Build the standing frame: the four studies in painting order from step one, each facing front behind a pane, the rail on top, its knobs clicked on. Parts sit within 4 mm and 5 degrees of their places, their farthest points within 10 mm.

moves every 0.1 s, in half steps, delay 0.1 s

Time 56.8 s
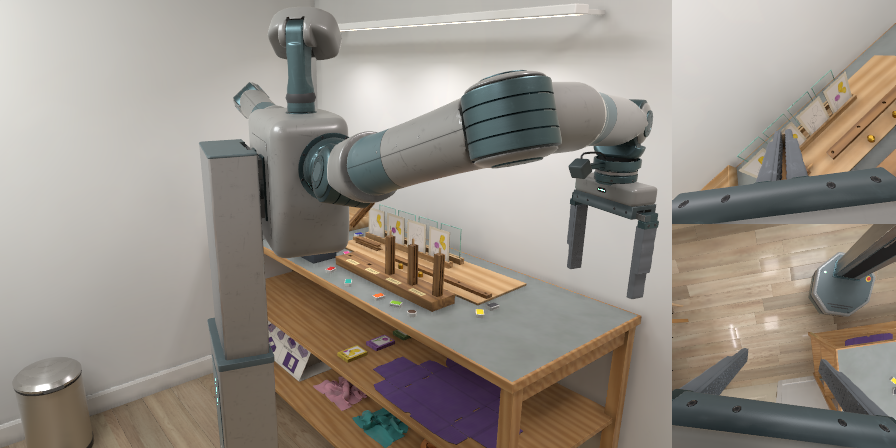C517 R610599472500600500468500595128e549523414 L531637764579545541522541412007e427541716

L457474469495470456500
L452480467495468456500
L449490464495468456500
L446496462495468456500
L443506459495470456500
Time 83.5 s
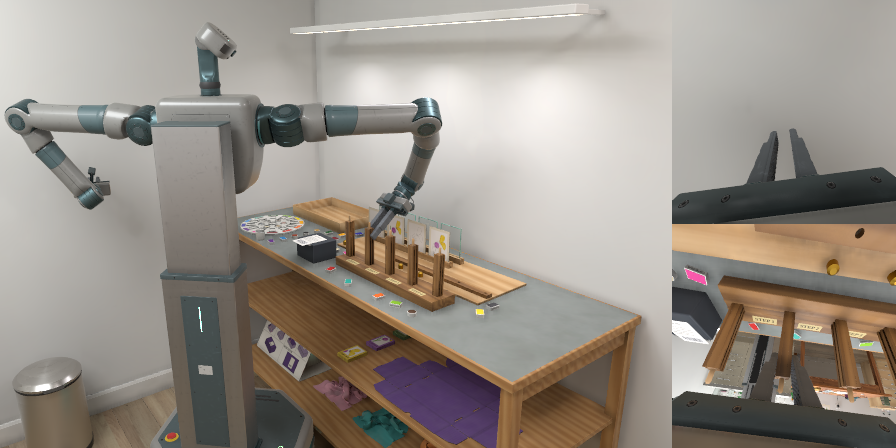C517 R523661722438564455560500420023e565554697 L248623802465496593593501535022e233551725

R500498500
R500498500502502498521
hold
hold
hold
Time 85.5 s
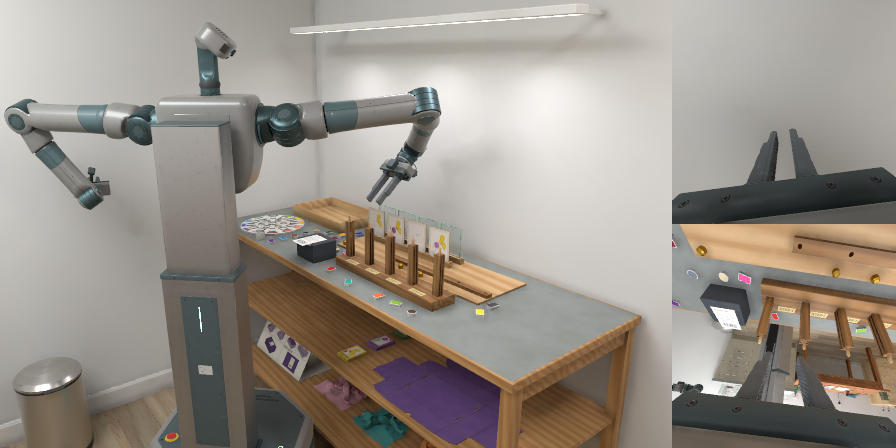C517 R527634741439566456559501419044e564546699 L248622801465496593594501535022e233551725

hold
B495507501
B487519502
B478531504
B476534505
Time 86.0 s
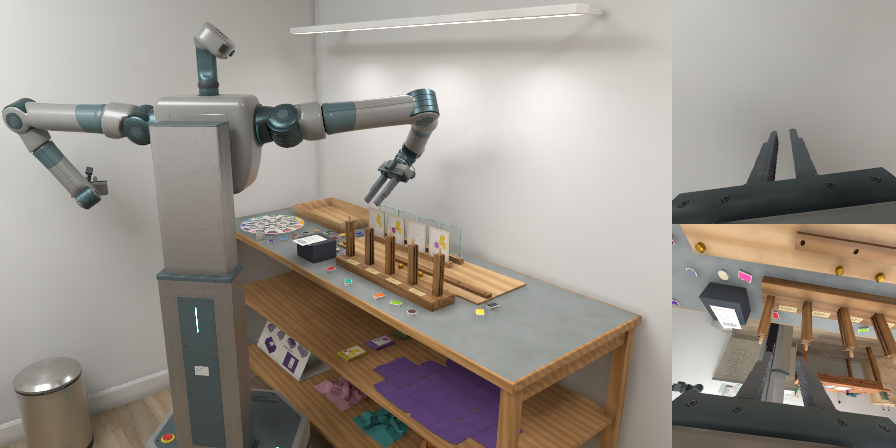C517 R524635740439565455559501420044e561546697 L244622799464496593593501536022e230551723

B479530504
B488517502
hold
hold
hold
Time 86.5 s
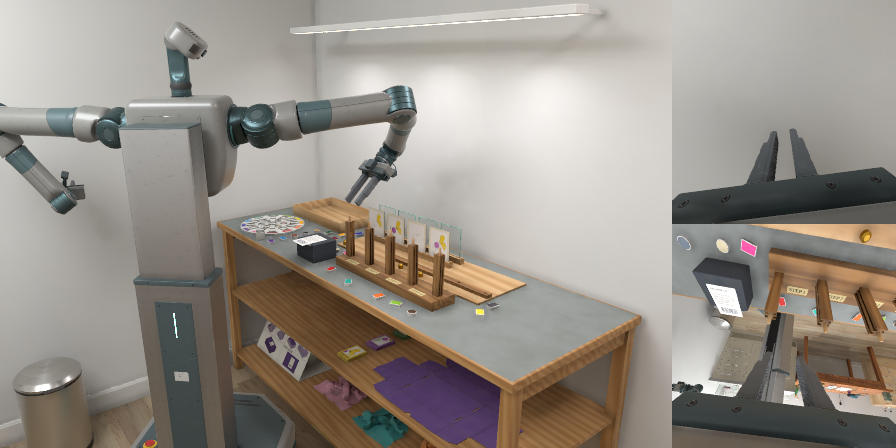C517 R509634735440566455560501420044e548546693 L229623791464496593593500537022e216551715

hold
hold
hold
hold
hold
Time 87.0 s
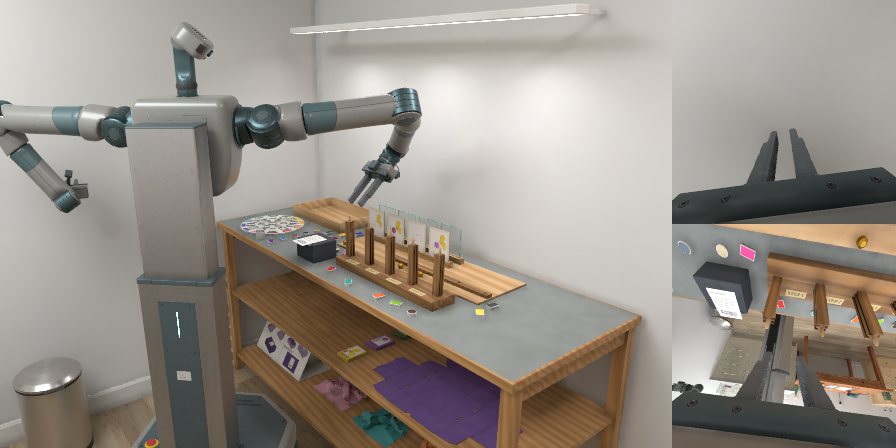C517 R510634735440566455560501420044e549546693 L230623791463496593593501537022e217551715

hold
hold
hold
hold
R514502503504492498500
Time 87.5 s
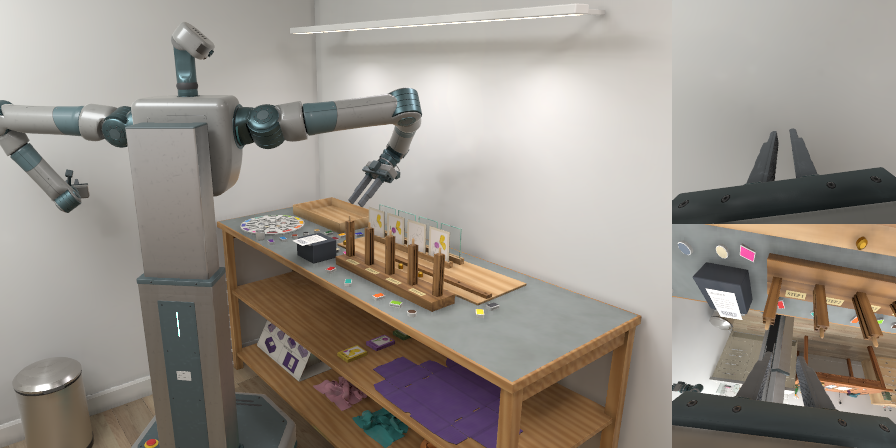C517 R511634735440566455560501420044e548546693 L231623792463496593593501537022e217551715

R532510509510484498500
R551516516518472497500
R563522521524464497500
R567522523526458495500
R567522521528456495500
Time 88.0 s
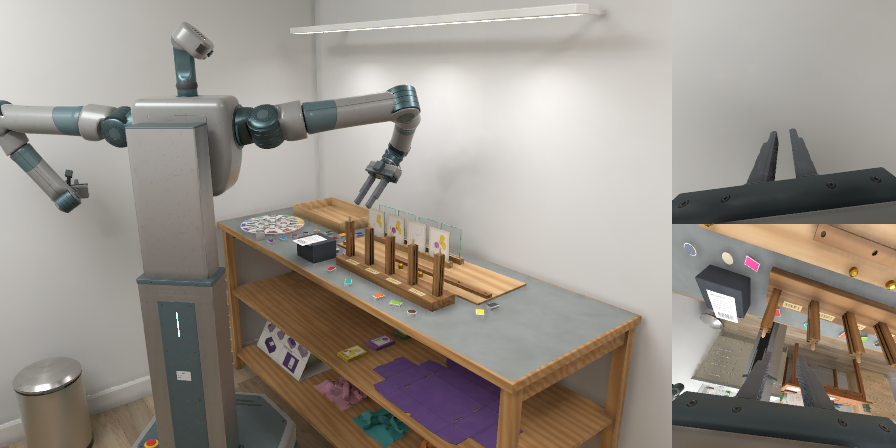C517 R518637738447571453571507430044e548544697 L231623792463496593593501537022e217551715

R565522521528456495500
R563522521528456495482
R561520521528456495500
R559518521528454495500
R557518521530454495500
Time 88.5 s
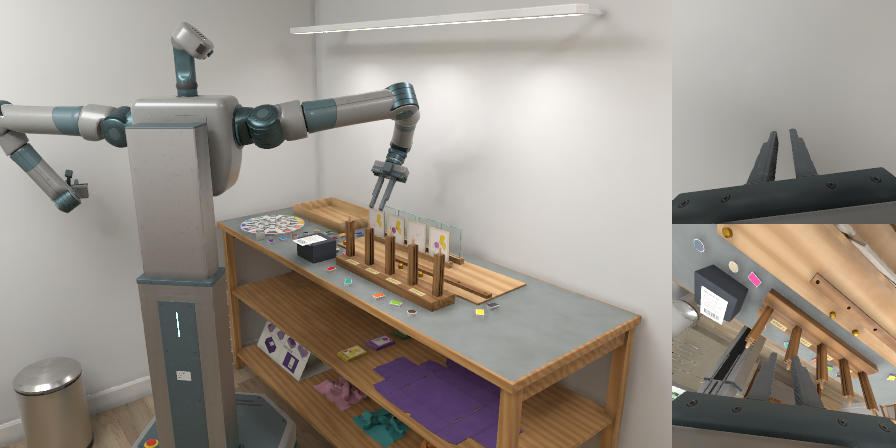C517 R531642742463581454589515456026e547542702 L231623792463496593593501537022e217551715

R555518520530454495500
R555518520528456495500
R555518522528456495500e505514480
R555518522528456495500
R553518522528456495500
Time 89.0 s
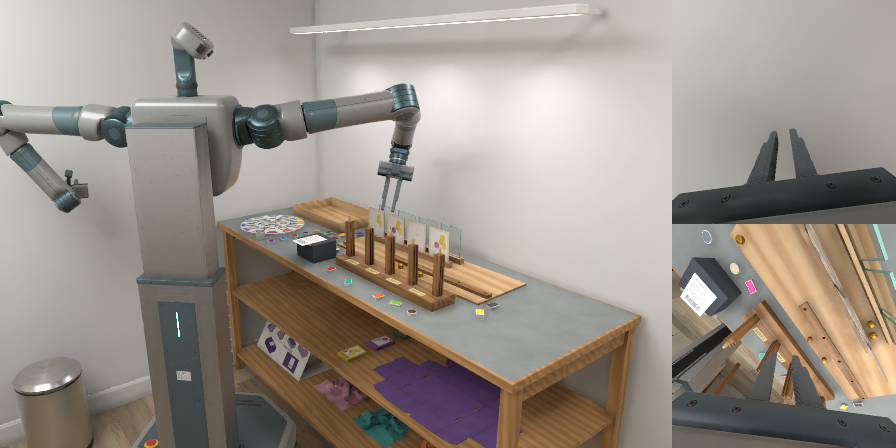C517 R542645747479590462598518489026e547543699 L231623792463496593593501537022e217551715

R553518522528456495500
R553516524528456495500
R555516524530454495500
R557516527530454495500
R557518527528456495500
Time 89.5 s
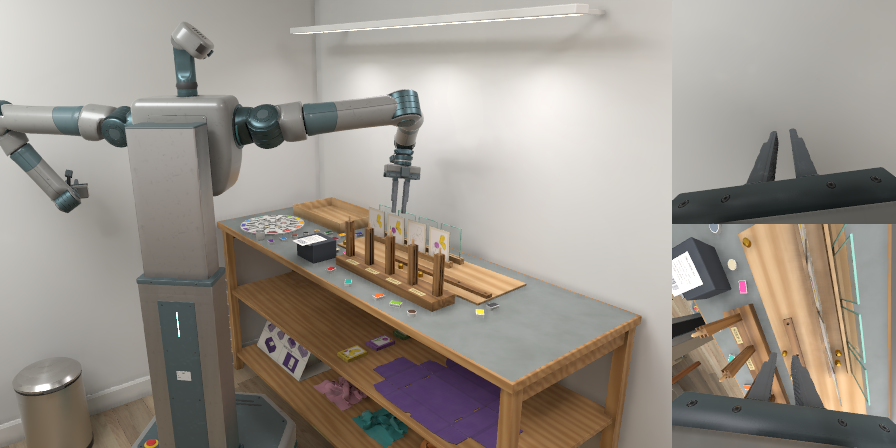C517 R552649752491596475596515522026e548547693 L231623792463496593593501537022e217551715

R559518529528456495500
R563520531528456495500
R565520531528456495500
R561518529524462495500
R553514522520470495500
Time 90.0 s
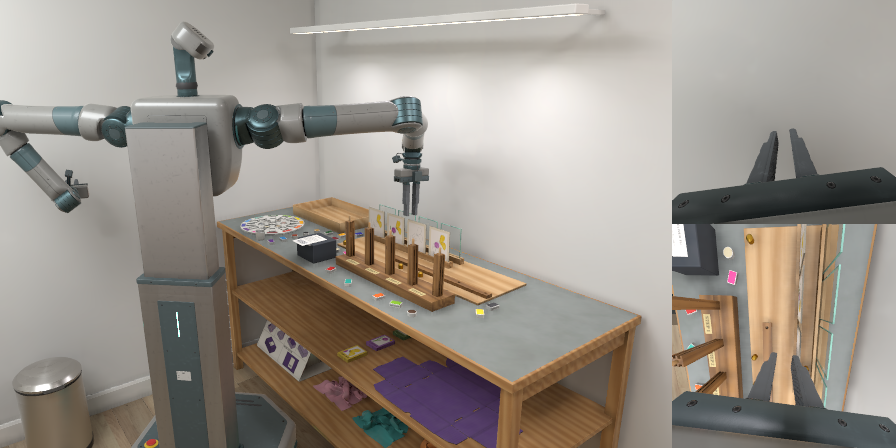C517 R564653758498600493586506551026e549551687 L231623792463496593593501537022e217551715

R535510516514482497500
R520504507
hold
hold
hold
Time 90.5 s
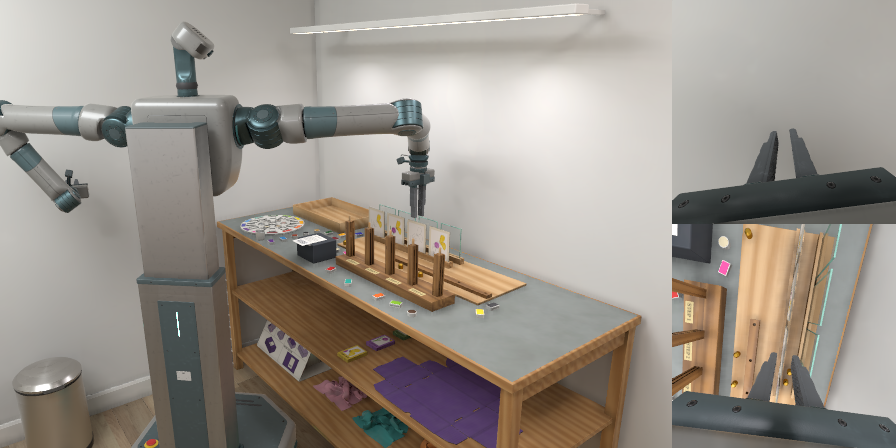C517 R570655761500600500580500560026e549553686 L231623792463496593593501537022e217551715

hold
R498510500
R498522500
R496532500500498500500
R496536498
R498532498
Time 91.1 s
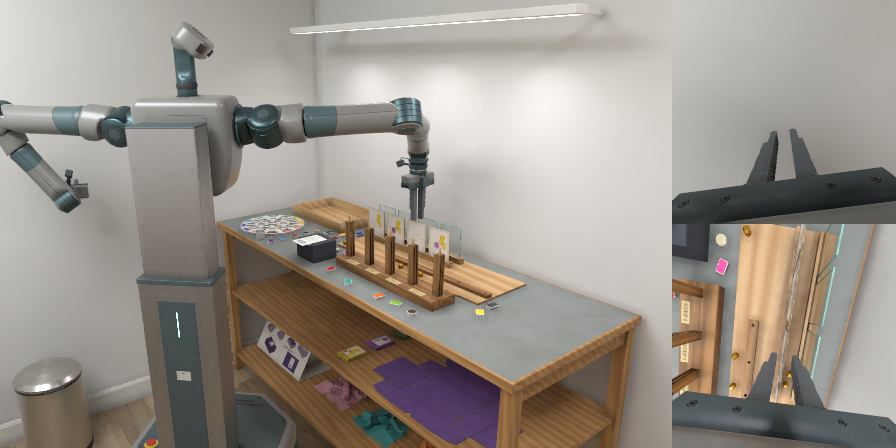C517 R570658761500600500580500561026e549552688 L231623792463496593593501537022e217551715

R500528498e497486526
hold
hold
hold
hold
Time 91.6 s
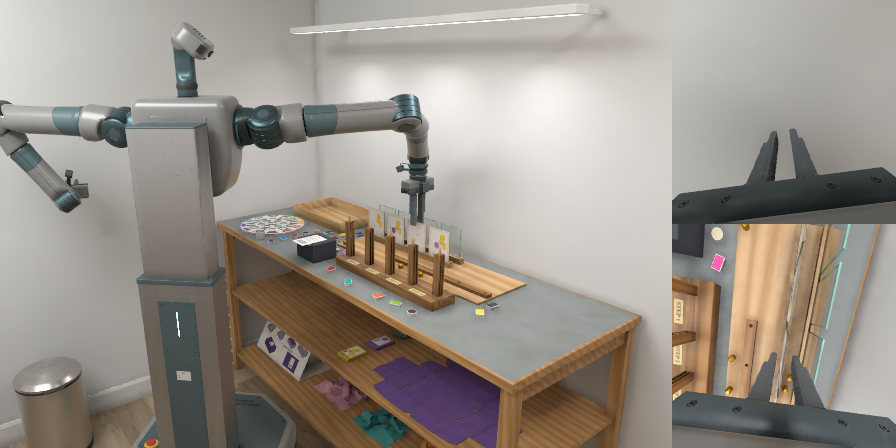C517 R570663761500600500579500561026e549550692 L231623792463496593593501537022e217551715

hold
R498500498500500500474
hold
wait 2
R500496498
R500484498
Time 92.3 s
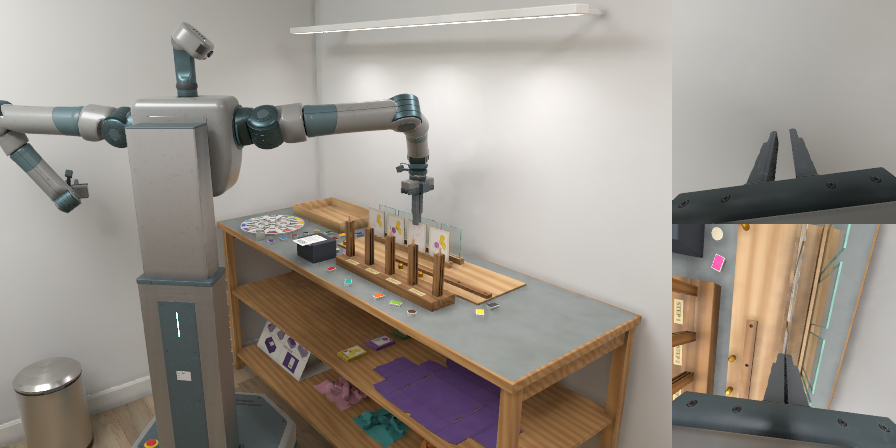C517 R570663761500600500579500561002e549550692 L231623792463496593593501537022e217551715

R500472498
R498456498
R498444498
R494416498
R486394493
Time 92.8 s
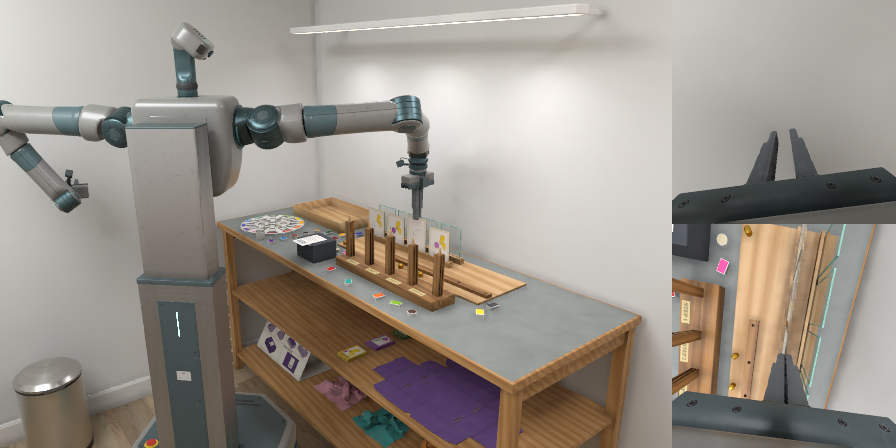C517 R570657761500600500579500561002e549551689 L231623792463496593593501537022e217551715

R459384480e500580416
R428390463500500502500e492614408
R400402450502502502500e486624415
R387412439
R381420433502502502500
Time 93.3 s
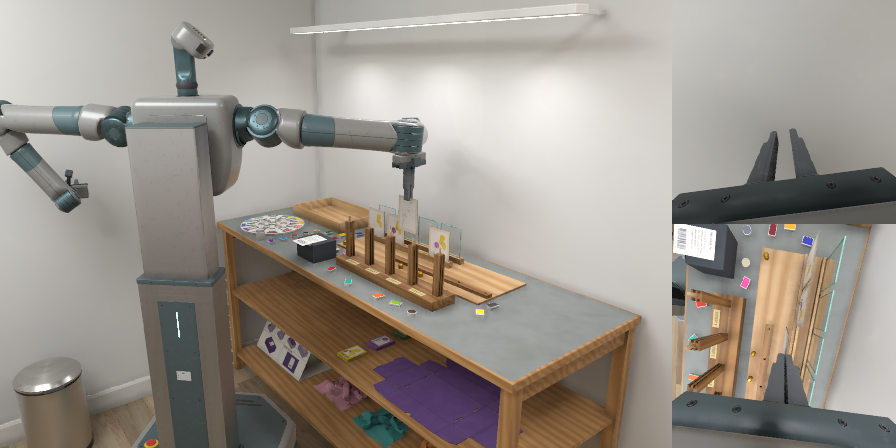C517 R559636757499600502579499561002e548567673 L231623792463496593593501537022e217551715

R377422432502502502500
R373424432502502504500e484538457
R373428432502502504500e490508461
R371436430e494486460
R373450428500502504500e494488460
